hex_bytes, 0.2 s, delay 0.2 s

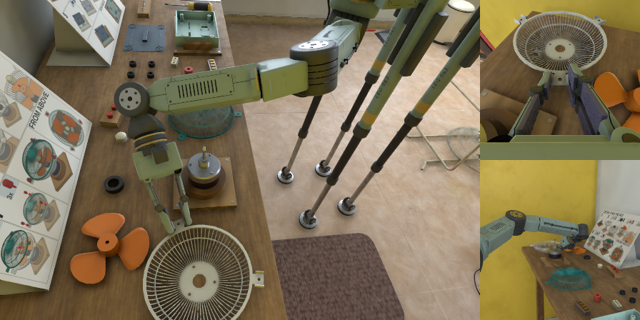R -72 529 272, 38 56 -74, -89 0 -46, 25. Base. Camera 575, 8 77 63, 99 -10 0

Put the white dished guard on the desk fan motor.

8B282B7B07C380182BD6B800800800
